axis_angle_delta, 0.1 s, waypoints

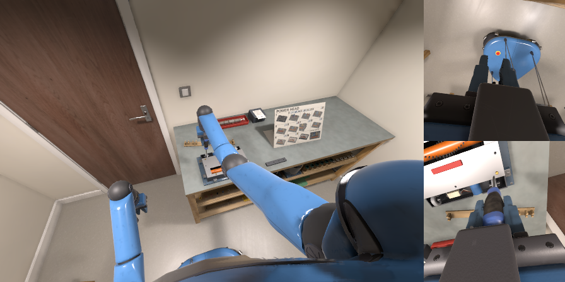R 685 -150 1070, 1 0 -100, 9 100 0, 30. L 415 234 1005, 0 0 -100, 0 -100 0, 22. Base. Head -16 49. Camera 105 -22 1766, 63 -18 -76, -28 -96 0

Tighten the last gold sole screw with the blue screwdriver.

right position: -0.1 1.1 -1.0; rotation: 0.00 0.03 1.00 0.5; gripper: 0.0
left position: 0.0 0.0 0.0; rotation: 0.01 1.00 -0.05 0.1
base: 0.0 0.0 0.0
head: 0.5 0.1
